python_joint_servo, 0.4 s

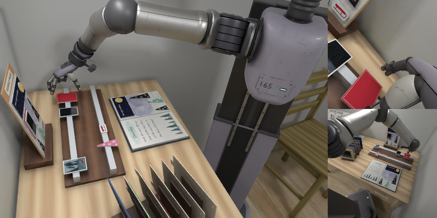R joints 110 59 -66 81 -64 55 72, 127 -679 71, 0 0 -100, 63 -77 0, 81, tips 13 -9 104, 20 88 105, 5 87 105, -8 34 55. Torso joints 834. Base. Camera 764 -127 623, -77 -20 -61, -33 94 11
arm.servo_j([1.921, 1.022, -1.159, 1.419, -1.112, 0.966, 1.249])
arm.gripper.move(0.081)
arm.move_thumb(0.013, -0.009, 0.104)
arm.move_index(0.020, 0.088, 0.105)
arm.move_middle(0.005, 0.087, 0.105)
arm.move_ring(-0.008, 0.034, 0.055)
torso.move(0.834)
base.move(0.000, 0.000, 0.000)

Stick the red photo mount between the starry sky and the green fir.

arm.servo_j([1.910, 1.040, -1.132, 1.398, -1.116, 0.952, 1.241])
